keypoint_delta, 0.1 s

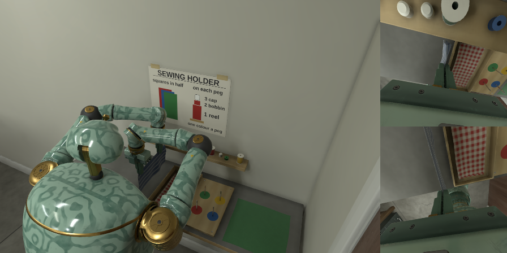R -226 767 830, 0 100 0, 90 0 -44, 2. L -153 767 984, -1 100 0, 90 0 -43, 2. Base. Camera 1749, 0 53 85, 100 -1 0

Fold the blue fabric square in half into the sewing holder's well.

R526500488506499496498499500 L526500489499499502507499498 B500500500
